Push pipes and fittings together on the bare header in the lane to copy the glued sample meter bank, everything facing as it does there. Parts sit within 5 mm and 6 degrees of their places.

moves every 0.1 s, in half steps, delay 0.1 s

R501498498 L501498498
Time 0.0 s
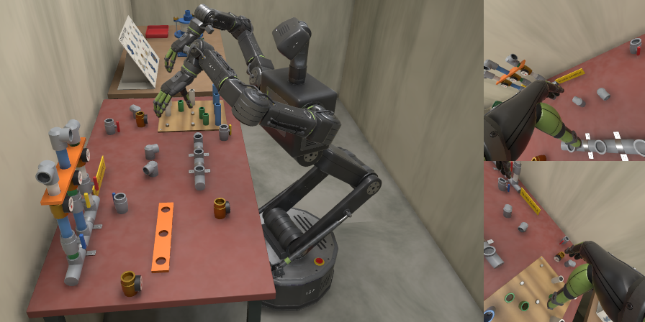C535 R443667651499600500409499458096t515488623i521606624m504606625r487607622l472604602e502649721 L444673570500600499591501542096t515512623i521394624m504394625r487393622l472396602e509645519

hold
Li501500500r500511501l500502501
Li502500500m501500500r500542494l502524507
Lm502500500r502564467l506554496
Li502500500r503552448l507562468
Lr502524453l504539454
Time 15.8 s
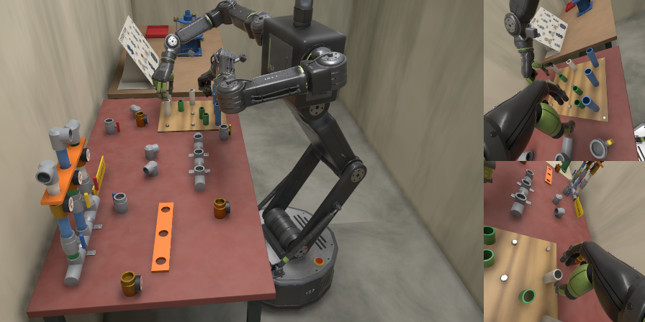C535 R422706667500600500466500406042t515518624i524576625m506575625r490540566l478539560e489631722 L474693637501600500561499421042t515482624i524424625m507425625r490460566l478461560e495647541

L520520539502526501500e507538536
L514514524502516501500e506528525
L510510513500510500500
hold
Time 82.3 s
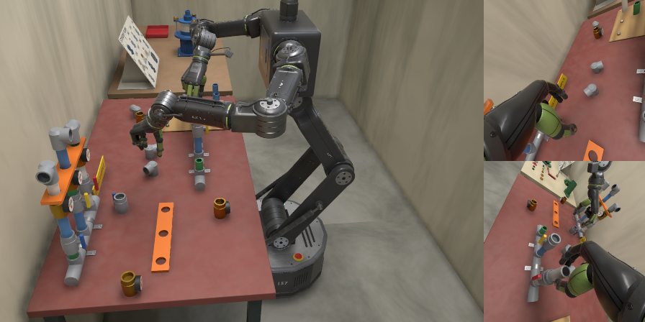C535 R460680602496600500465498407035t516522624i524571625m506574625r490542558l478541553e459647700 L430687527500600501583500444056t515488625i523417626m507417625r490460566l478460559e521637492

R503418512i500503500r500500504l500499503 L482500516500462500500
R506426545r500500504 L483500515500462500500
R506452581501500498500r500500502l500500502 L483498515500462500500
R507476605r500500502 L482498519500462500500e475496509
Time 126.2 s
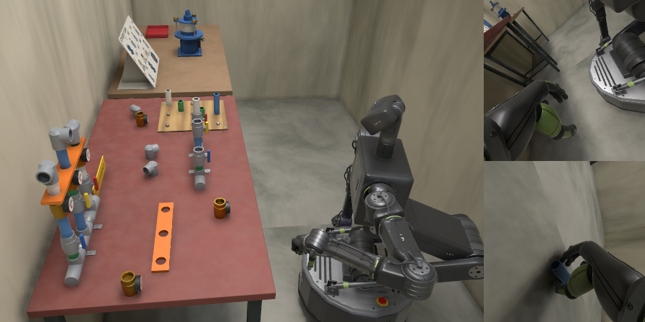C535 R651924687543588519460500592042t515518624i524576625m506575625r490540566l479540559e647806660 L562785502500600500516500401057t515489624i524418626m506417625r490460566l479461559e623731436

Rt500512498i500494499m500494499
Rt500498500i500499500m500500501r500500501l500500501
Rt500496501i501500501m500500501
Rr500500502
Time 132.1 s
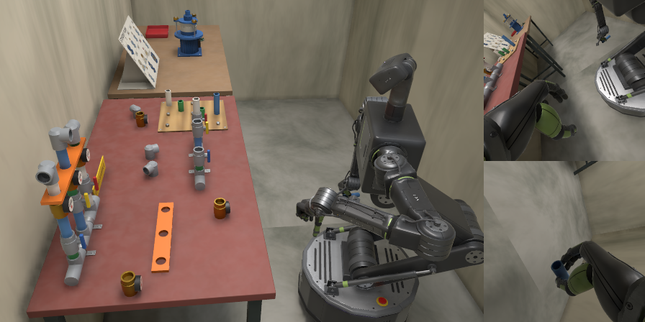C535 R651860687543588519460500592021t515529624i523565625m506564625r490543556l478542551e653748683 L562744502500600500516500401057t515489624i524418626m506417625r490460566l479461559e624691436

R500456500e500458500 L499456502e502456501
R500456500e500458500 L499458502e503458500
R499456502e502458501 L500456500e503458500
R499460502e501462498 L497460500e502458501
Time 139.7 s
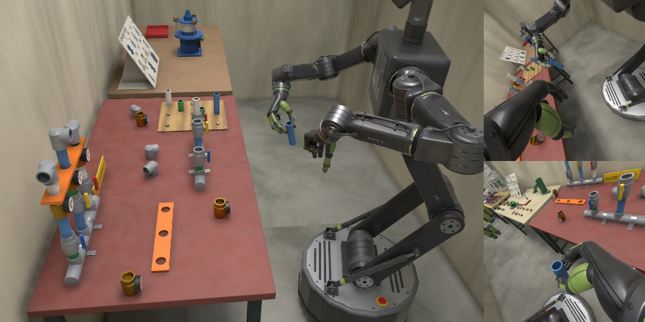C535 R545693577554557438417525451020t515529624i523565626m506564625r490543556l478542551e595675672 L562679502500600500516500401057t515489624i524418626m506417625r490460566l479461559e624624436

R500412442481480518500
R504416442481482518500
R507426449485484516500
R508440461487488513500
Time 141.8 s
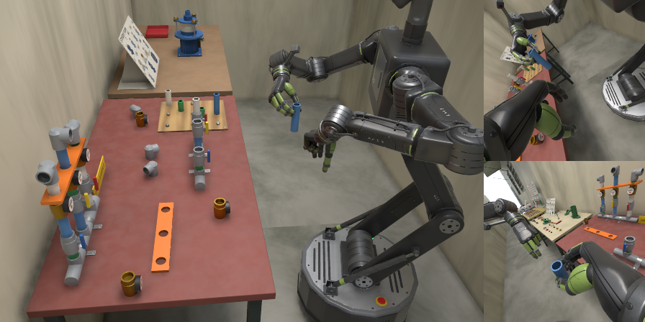C535 R546667559556556439427499432021t515529624i523565626m506563625r490543556l478542551e580672659 L561679502500600500516500401057t515489624i524418626m506417625r490460566l479461559e623624436

B534495513
B541494515
B547493518
B552493520
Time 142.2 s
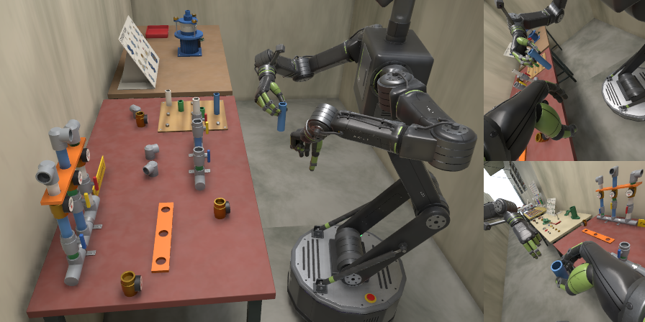C535 R532667560558556441429499430021t515529624i523565626m506563625r490543556l478542551e563672661 L550679503500600500520500402057t515489624i524418626m506417625r490460566l479461559e614624440

B556493522
B559492523
B560492523
B560492523
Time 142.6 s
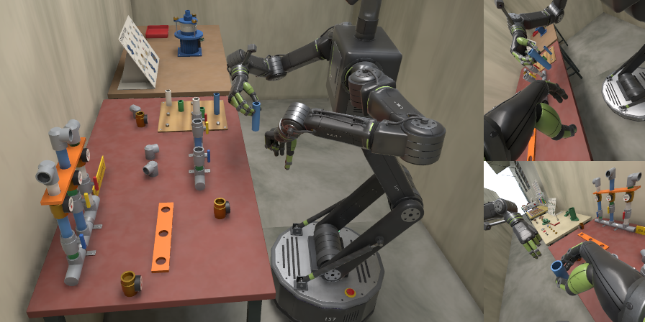C535 R509667559562556445434499425021t515529624i523565626m506563625r490543556l478542551e533672662 L531679504500600500526500403057t515489624i524418626m506417625r490460566l479461559e599624445

B559492523
B557492522
B554493520
R506496502499500502500 B549493519
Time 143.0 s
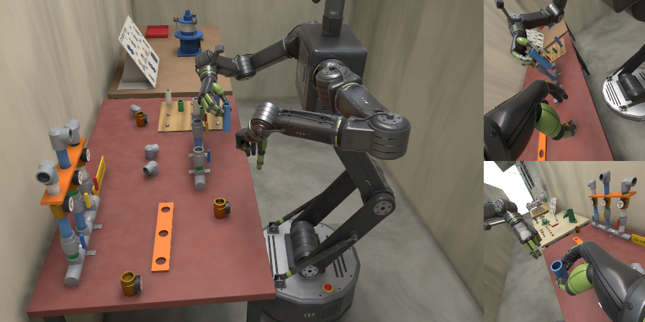C535 R485667557566556449439499421021t515529624i523565626m506563625r490543556l478542551e502672661 L510679504500600500533500406057t515489624i524418626m506417625r490460566l479461559e583624450

B544494517
B537495515
B530496512
R504498501 B522497508
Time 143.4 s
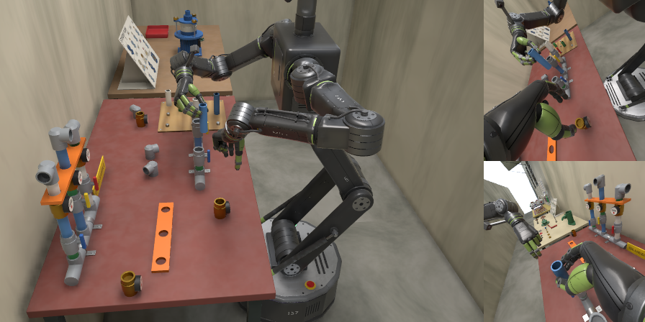C535 R467667554568556453444499417021t515529624i523565626m506563625r490543556l478542551e479672659 L495679503500600500538500407057t515489624i524418626m506417625r490460566l479461559e570624452

B514498505
hold
hold
hold
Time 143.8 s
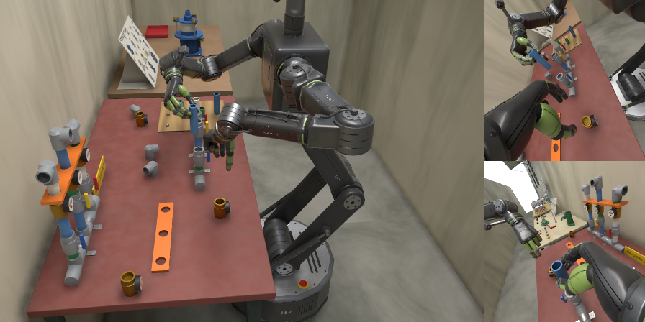C535 R460667553569556454445499416021t515529624i523565626m506563625r490543556l478542551e471672658 L489679502500600500539500408057t515489624i524418626m506417625r490460566l479461559e566624453

R504510498 B500500500
R501524493
R505538487497500500500
R511544483
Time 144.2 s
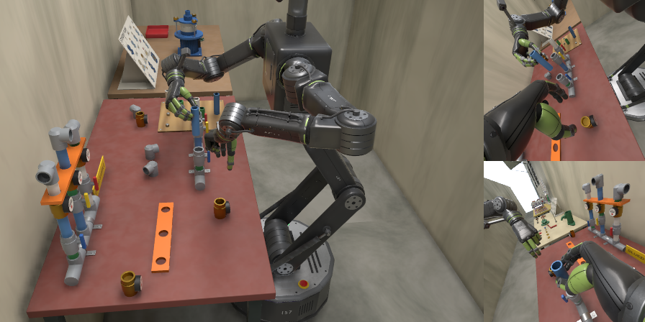C535 R462670552569556454445499417021t515529624i523565626m506563625r490543556l478542551e472674658 L490679502500600500539500408057t515489624i524418626m506417625r490460566l479461559e566624453

R511536489
R508520493
R504508498
R502502501
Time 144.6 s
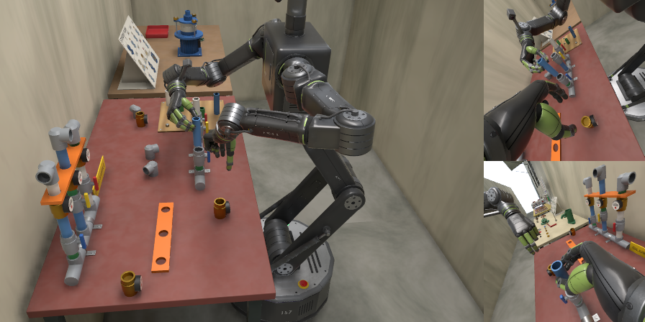C535 R463677549569556453445498416021t515529624i523565626m506563625r490543556l478542551e474678656 L490679502500600500539500408057t515489624i524418626m506417625r490460566l479461559e566624453

hold
hold
hold
hold
R503502502
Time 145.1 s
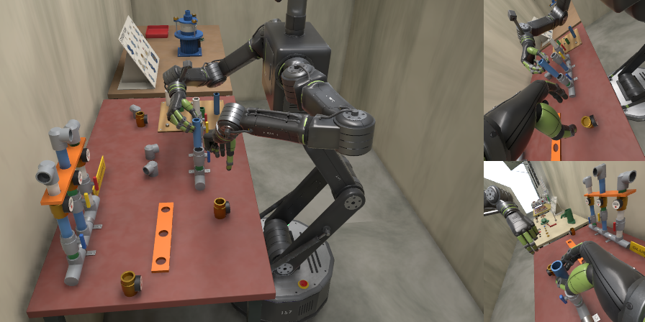C535 R463678549568556453445498417021t515529624i523565626m506563625r490543556l478542551e474678656 L490679502500600500539500408057t515489624i524418626m506417625r490460566l479461559e566624453

R505506504
R505508504
R505508504502500501500
R503510505
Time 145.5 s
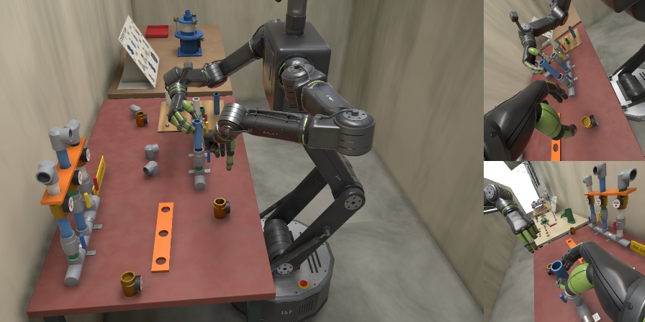C535 R464680549568556453445498417021t515529624i523565626m506563625r490543556l478542551e475679657 L490679502500600500539500408057t515489624i524418626m506417625r490460566l479461559e566624453

R502510504
R502510501
R502508501
R502508501
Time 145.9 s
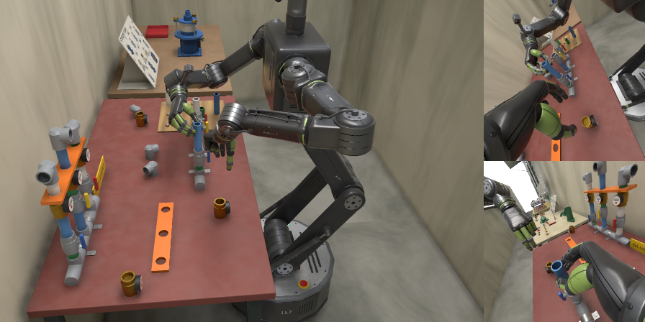C535 R464682549568557454445498416021t515529624i523565626m506563625r490543556l478542551e476680657 L490679502500600500539500408057t515489624i524418626m506417625r490460566l479461559e566624453

R502508501
R503508502
R502508504
R500508503
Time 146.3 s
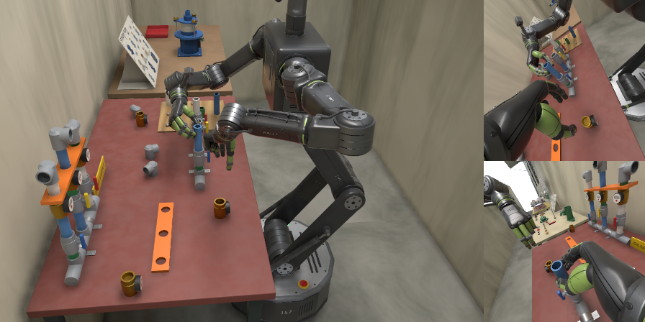C535 R464685549568557454445498416021t515529624i523565626m506563625r490543556l478542551e476680657 L490679502500600500539500408057t515489624i524418626m506417625r490460566l479461559e566624453

R502506501
R502506501
R500508503
hold
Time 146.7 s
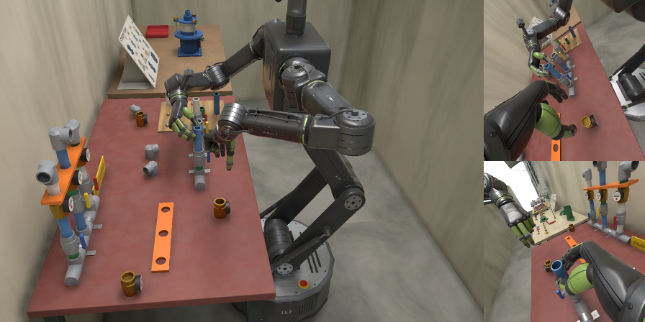C535 R464686549568557454445498416020t516529624i523565626m506563625r490543556l478542551e477681657 L490679502500600500539500408057t515489624i524418626m506417625r490460566l479461559e566624453

R502498501500500500500
hold
hold
hold
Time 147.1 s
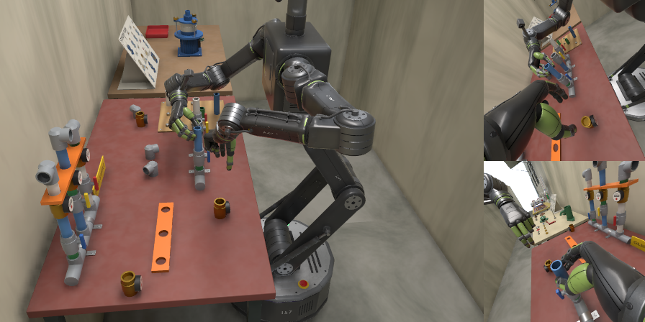C535 R464686549568557454445498416020t516529624i523565626m506563625r490543556l478542551e477681657 L490679502500600500539500408057t515489624i524418626m506417625r490460566l479461559e566624453

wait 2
L493502492500496500500t500503500i500496500m500496500
R500500503t499507499i500496499m500498500 L483506479500490500500t500505500i500495500m500495500
Rt500502500i500499500m500499500 L466514459500484500500i500495500
R502498501t500499500i500501500m500501500 L453520440500476500500
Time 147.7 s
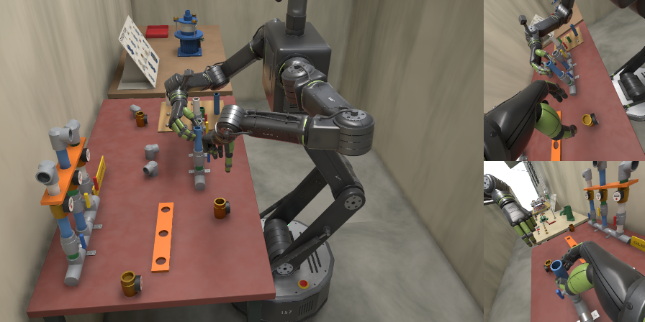C535 R464686549568557454445498416021t516529624i523565626m506563625r490543556l478542551e477681657 L488680499500600500542500409062t515492624i524415626m506414625r490460566l479461559e565624453

Rt500497500i499503500m500503500 L444524429499472502500
R503496502t500500499i499500500m500500499 L441526426499470502500
Rt500499500i500501500m500502500 L439526425499470502500
R500492503t500495500i500506500m500506500r500499501l500500501 L439526425499470502500
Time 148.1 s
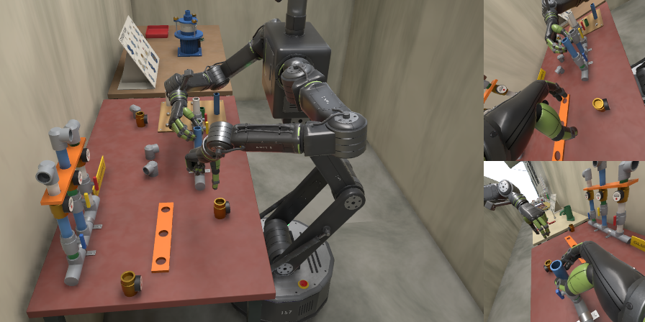C535 R464686549568557454445498416025t516526624i523567626m506565625r490543556l478542551e477681657 L476686484500600500559500420067t515494624i524412626m506413625r490460566l479461559e561626452

R500484503t499493500i501507499m500508500r500498504l501498503 L441526426497470500500
R503468502m500507500r500499503l501497504 L441526426497468500500
R503440502500500503500r500499506l500499504 L441526423499468502500
R501418508503500505500t500497500i500503500m500504500l500500502 L441528423499470502500
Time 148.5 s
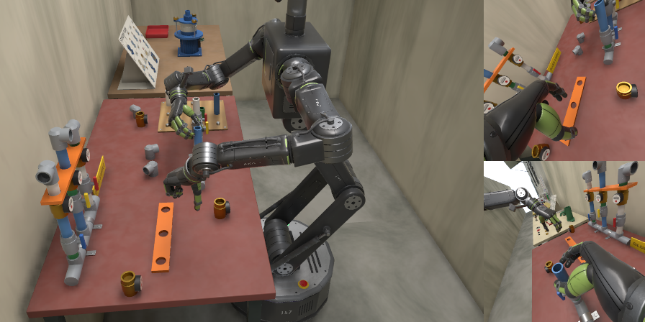C535 R464683549568557454445498417037t515521624i524573625m506572625r490541559l478540554e476680657 L463692467501600500576500435067t515494624i524412626m506413625r490460566l479461559e552628450

R496428538507500511500r500500504l500500502 L439528425499470502500
R487450571510500513500r500500502l501500502 L439528425499468502500
R482474595510500513500r500500502 L441528426497468500500
R480490604510500516500r500500502l501500502 L440528428497470500500
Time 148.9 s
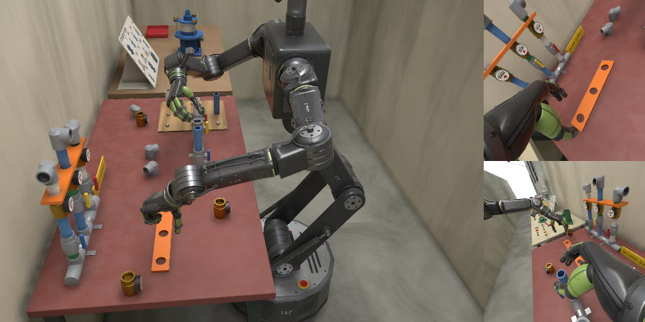C535 R462669557564564456445498417043t515518624i524576625m506576625r490541563l478540557e471672662 L450699450500600501589500455067t515494624i524412626m506413625r490460566l479461559e542633450

R482502605510500516500 L441530429499470502500
R483504603510500516500r500499501 L444532429499470502500e428524517
R481506602510500516500r500499501l500499501 L452530437497474500500
R480508604512500514500 L461522452496480502500
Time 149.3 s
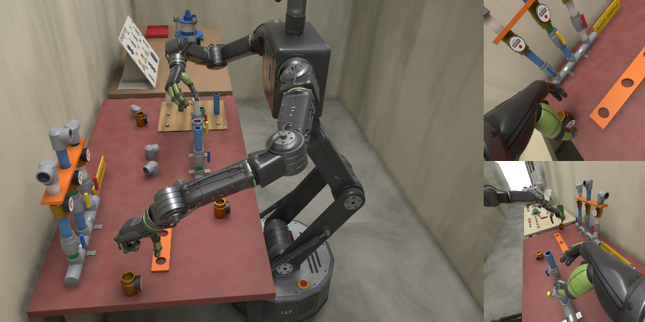C535 R457669579555574461444498417043t515518624i524576625m506576625r490541565l479540559e477667679 L437706434501600501597499476067t515494624i524412626m506413625r490460566l479461559e527639452

R480510604512500514500 L477520472499486502500
R482512605512500517500 L488512486499490502500
R483514603512500517500 L497504495
R481516602510502516500e548468553 L500500500
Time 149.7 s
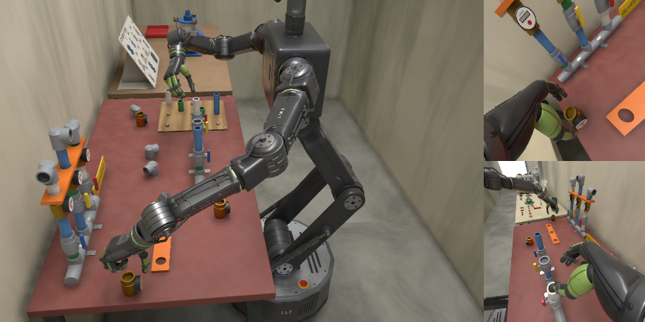C535 R451671602545583468444498417043t515518624i524576625m506576625r490540566l478539559e486662693 L431711426500600501599500488067t515494624i524412626m506413625r490460566l479461559e518643456

R480518601512502514500
R478520602513500515500
R480522601512500517500
R481526599510502516500
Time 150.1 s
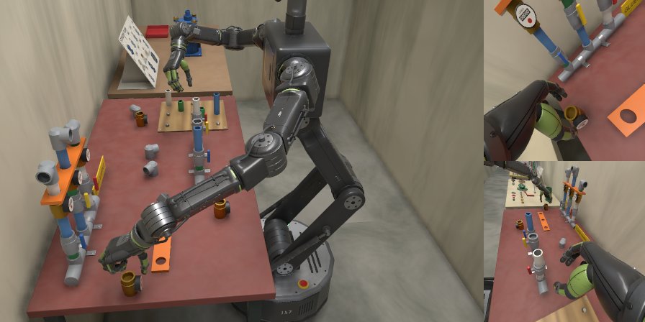C535 R446676624535590475443499418043t515518624i524576625m506576625r490540566l478539559e497655703 L431711425500600500599500488067t515494624i524412626m506413625r490460566l479461559e517643456

R481528599512502514500
R481532599512500514500
R483538596513500515500 L502496501
R483542593512502517500
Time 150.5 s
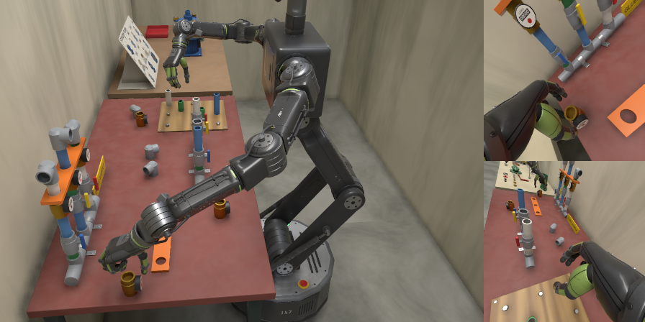C535 R441682646524595482443499418043t515518624i524576625m506576625r490540566l478539559e507650710 L431711426500600500599500488067t515494624i524412626m506413625r490460566l479461559e517643456

R483548590512502517500
R485554587513500515500
R488564577512500514500
R490572565510502516500
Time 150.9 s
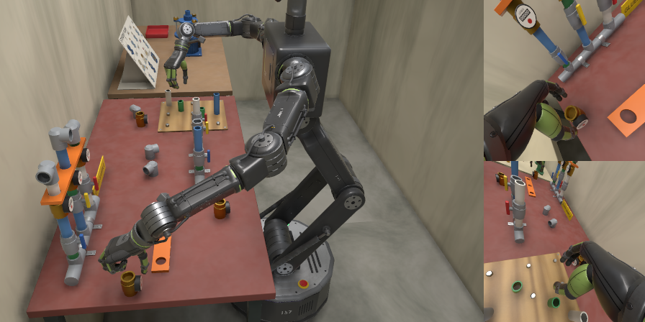C535 R437693666512599491443500418043t515518624i524576625m506576625r490540566l478539559e514645713 L431711426500600500599500488067t515494624i524412626m506413625r490460566l479461559e517643456

R493572545510502513500
R496564528509502512500
R500546513505500509500
R501528506503500505500
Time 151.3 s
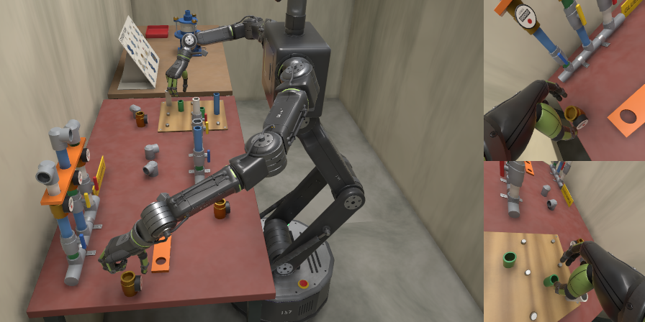C535 R434709677502600498442500419043t515518624i524576625m506576625r490540566l478539559e517647714 L431711426500600500599500488067t515494624i524412626m506413625r490460566l479461559e517643456

R502512501503500502500
Re499492502
hold
hold
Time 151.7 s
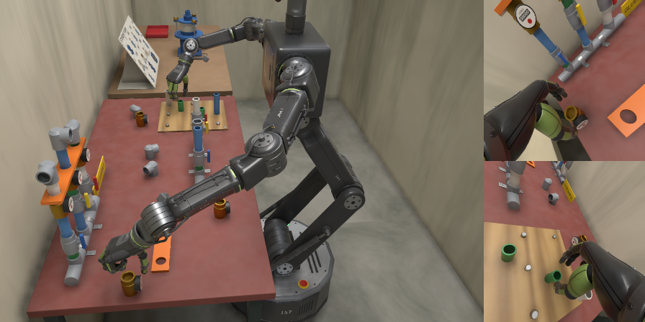C535 R434713678500600500442500419043t515518624i524576625m506576625r490540566l478539559e517647714 L431711426500600500599500488067t515494624i524412626m506413625r490460566l479461559e517643456

hold
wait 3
R501498498 L504496501
hold
hold
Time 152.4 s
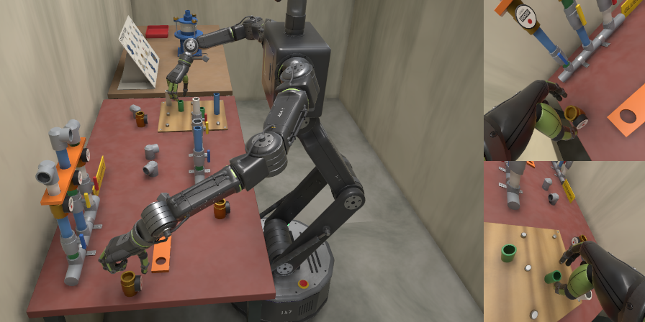C535 R434713678500600500442500419043t515518624i524576625m506576625r490540566l478539559e517646714 L431711426500600500599500488067t515494624i524412626m506413625r490460566l479461559e517643456

hold
L502498501500498500500
L503500500500494500500
L504504498500488500500
L506508499500484500500
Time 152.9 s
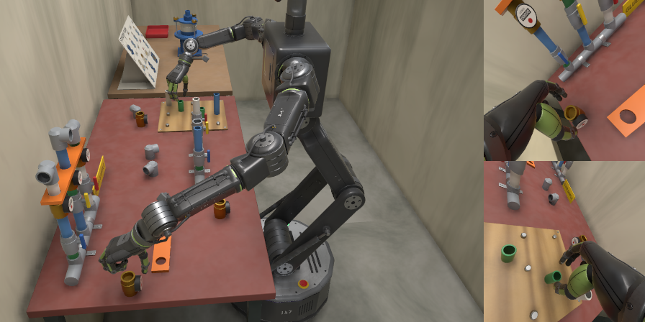C535 R434713678500600500442500419043t515518624i524576625m506576625r490540566l478539559e517647714 L431711426500600500599500490067t515494624i524412626m506413625r490460566l479461559e518643456

L504508501500484500500
L503508500500484500500
L503508500500484500500
L502510501499484502500
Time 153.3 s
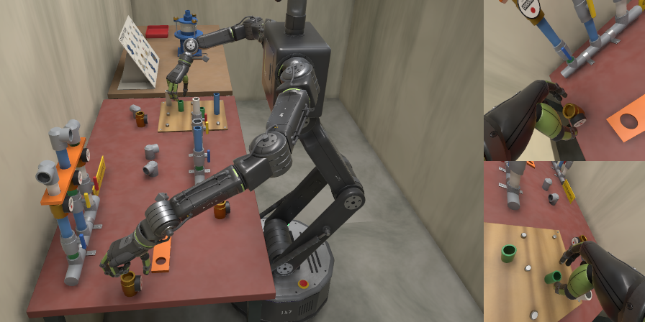C535 R434712678500600500442500419043t515518624i524576625m506576625r490540566l478539559e517647714 L432714425500600500600500502067t515494624i524412626m506413625r490460566l479461559e520642455

L502522501499490502500
L502534501
L502536501
L503532500t500499500
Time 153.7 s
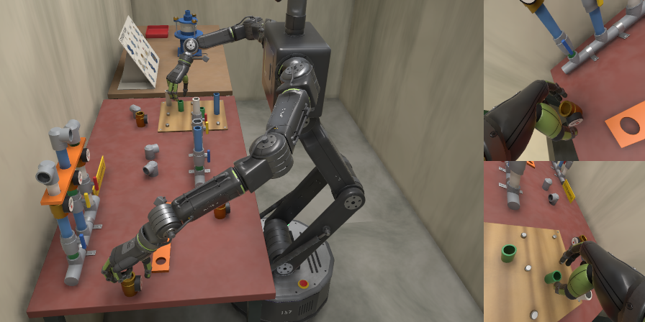C535 R434713678500600500442500419043t515518624i524576625m506576625r490540566l478539559e517647714 L432719425500600500600500509067t515494624i524412626m506413625r490460566l479461559e520644455

L502520501500500500500t500493500i500502500m500503500
L502510501t500498500i500503500m500502500
Lt501492500i500503500m500504500r500500499l500499500
L503500500t500502500i500501500m500501500r500500501
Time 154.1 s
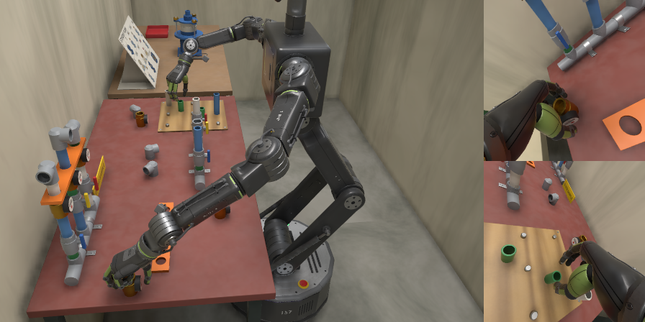C535 R434713678500600500442500419043t515518624i524576625m506576625r490540566l478539559e517647714 L432724425500600500600500510061t515490624i524414626m506414625r490460566l479461559e518647457

Lt500502500m500499500
Lm500499500r500500501
hold
hold
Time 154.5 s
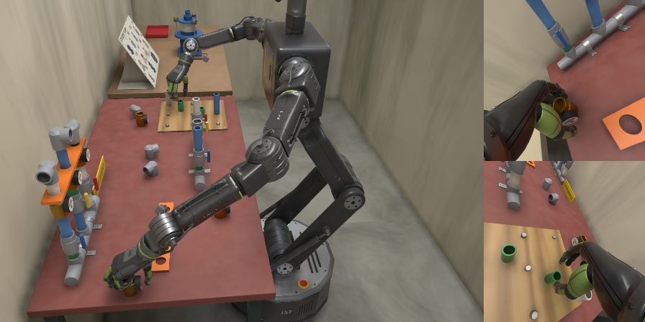C535 R434713678500600500442500419043t515518624i524576625m506576625r490540566l478539559e517646714 L432724425500600500600500510062t515492624i524415626m506415625r490460566l479461559e518647457

L499496502t500496500i500501500m500501500r500500499
L496496502t501490500i499504500m500505500r500500498l500500499
Lt500494500i500502500m500503500r500500499l500501500
Lt501482497i499510499m500510498r500500498l500500499
Lt500503500i500501500m500501500r500500501l500500501
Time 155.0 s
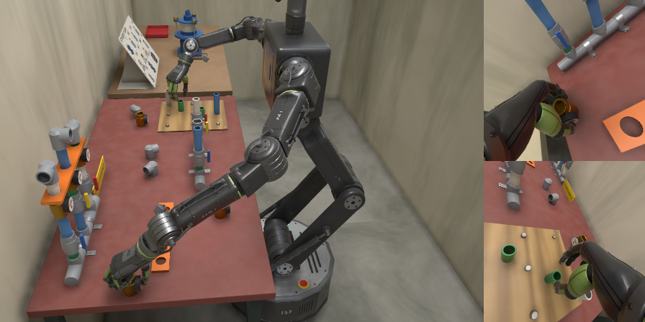C535 R434713678500600500442500419043t515518624i524576625m506576625r490540566l478539559e517647714 L431724425500600500600500510052t515485624i523418626m506418625r490460565l478461559e517647457

Lt500502500
L502496501t499505501i501500500m500501501
Lt500501500i501500500m500500501
Lt500492499i500504499m500504499r500500499l501500499
L502496501t501482497i499508499m500508498r500500497l501500497
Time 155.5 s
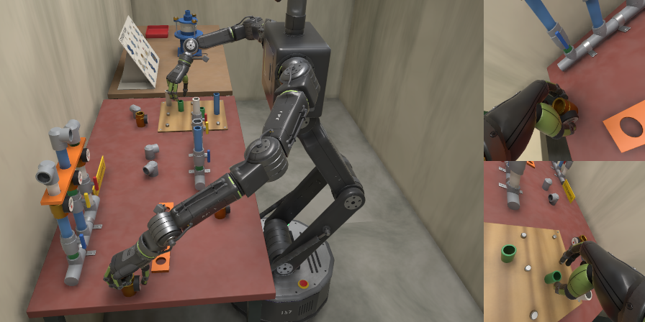C535 R434713678500600500442500419043t515518624i524576625m506576625r490540566l478539559e517647714 L431724425500600500600500510051t515486624i524420625m506420626r490460566l478461559e518647457

L502494501t502472493i498514498m499513496
L502492501t503464489i498518497m499518495r500500497
L503478500t503468490i498516497m500517495r500500497l501500498
L503460502t502469491i499517497m500518495l501499498
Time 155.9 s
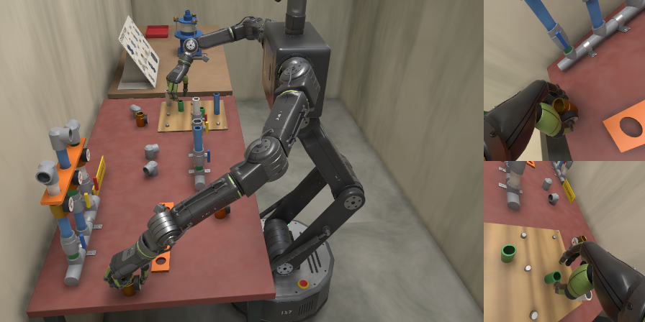C535 R434713677500600500442500419043t515518624i524576625m506576625r490540566l478539559e517646714 L431724425500600500600500510043t515480624i523423625m506421625r490460563l479461557e518647457

L504436518t502473493i499514498m500515497r500500497l501499498
L508416539t501478495i499511499m500512498r500500497l500500498e537448478
L514416564t500483496i499508499m500509498l500500498
L517426582t500488498i499506499m501507498r500499497l500500498
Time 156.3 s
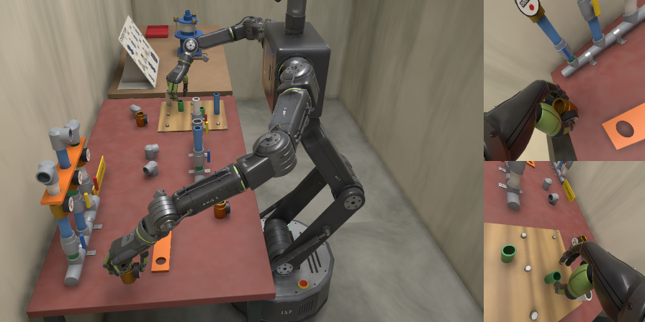C535 R434712677500600500442500419043t515518624i524576625m506576625r490540566l478539559e517646714 L432712429500600500600500510042t515480624i524423625m506422625r490460560l479460554e524639453

L517438595t500492499i499504500m501505499l500499498
L518446600t500494499i499503500m501504499
L518452603t500493499r500499499l500499499
L520454602t500491499m500505499r500498499
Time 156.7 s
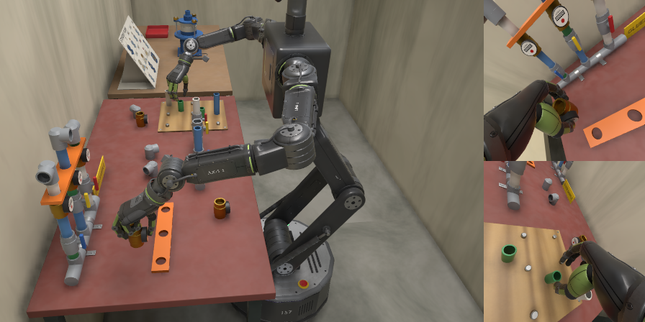C535 R434712678500600500442500419043t515518624i524576625m506576625r490540566l478539559e517647714 L435698449500600499600500510044t515482624i524423626m506421625r490459557l479459552e533633451

L521456603t500489498i499505499m500506498
L522458606503500500500t501487498m500507498
L520460604r499499499
L520464604t501486498i499506499
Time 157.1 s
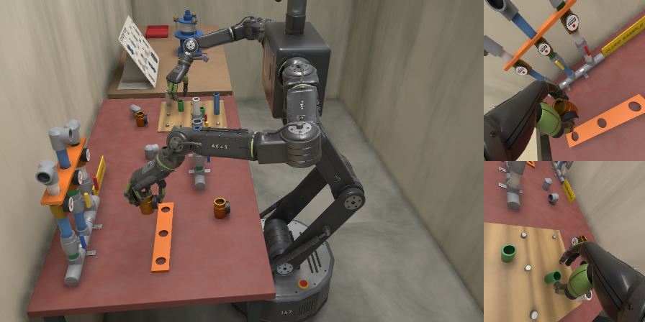C535 R434713678500600500442500419043t515518624i524576625m506576625r490540566l478539559e517647714 L439689471499600500599501510044t515481624i524423625m506422625r490458556l478459551e536632450

L520466607m500508498e470492502
L520466607t501486497e457490507
L522466606
L523470604
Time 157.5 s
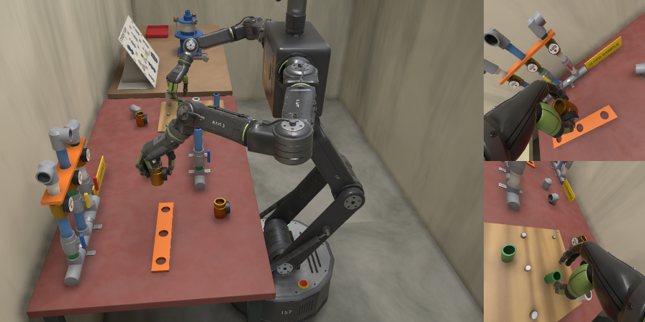C535 R434713678500600500442500419043t515518624i524576625m506576625r490540566l478539559e517647714 L443682494499600500599501510044t515481624i524423625m506422625r490457556l478459551e530630451

L522468606
L522470606
Re500500500 L522472606e412486538
L522472606t500485497e406480549
